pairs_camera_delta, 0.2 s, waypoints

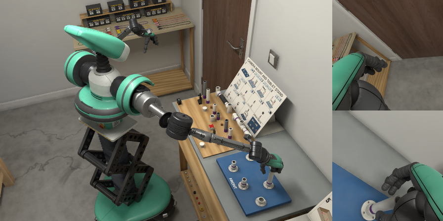R 478 277 1406, 7 75 66, 96 -23 16, 36, tips 14 21 124, 24 72 125, 6 72 125, -10 41 64, -22 40 58. L -98 -410 1964, 7 75 66, -63 55 -55, 96, tips 15 12 123, 21 -106 124, 4 -106 125, -13 -107 122, -28 -104 102. Base. Camera 1298, -7 -75 -66

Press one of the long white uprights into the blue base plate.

R: position x=-9 y=+6 z=+18 rotation rx=+0.6 ry=+1.0 rz=-1.2 grip=-1 thumb thumb_x=+0 thumb_y=-1 thumb_z=+0 index index_x=+0 index_y=-1 index_z=+0 middle middle_x=+0 middle_y=+0 middle_z=+0 ring ring_x=+0 ring_y=-1 ring_z=+1 little little_x=+0 little_y=-1 little_z=+2 | L: position x=+0 y=+0 z=+0 rotation rx=+0.1 ry=+0.0 rz=-0.1 | base forward=+0 left=+0 turn_left=+0.0
